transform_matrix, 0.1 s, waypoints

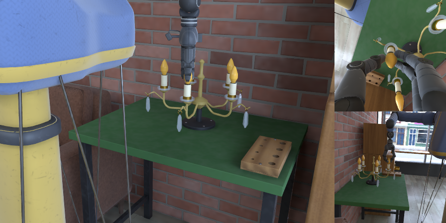R 551 -123 256, 0 -2 -100, 87 50 -1, 21, tips 0 -22 177, 15 20 177, -15 22 178. Base. Camera -544 -728 520, 80 51 -32, 54 -84 2
matrix: -0.497 0.868 -0.003 0.551 0.868 0.497 -0.017 -0.123 -0.013 -0.011 -1.000 0.256; gripper: 0.021; thumb: 0.000 -0.022 0.177; index: 0.015 0.020 0.177; middle: -0.015 0.022 0.178
base: 0.000 0.000 0.000

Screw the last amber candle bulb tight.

matrix: -0.421 0.907 -0.004 0.551 0.907 0.420 -0.016 -0.123 -0.013 -0.010 -1.000 0.256; gripper: 0.007; thumb: 0.000 -0.013 0.174; index: 0.015 0.015 0.176; middle: -0.015 0.016 0.176
